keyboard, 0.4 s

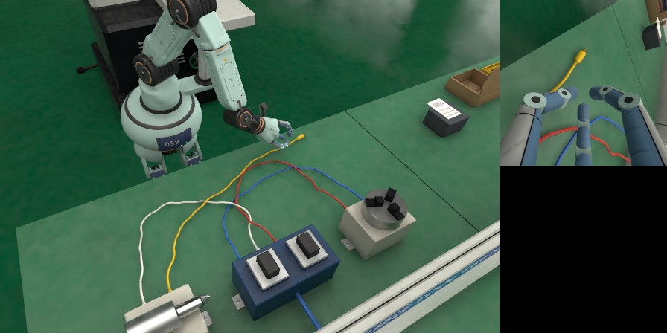R 159 877 938, 69 64 33, 66 -39 -64, 19, tips 0 -18 146, 15 9 147, -15 9 147. Base. Camera 951, 2 74 67, 100 -3 0

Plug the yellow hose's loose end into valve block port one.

> d25 f23 w36 q10
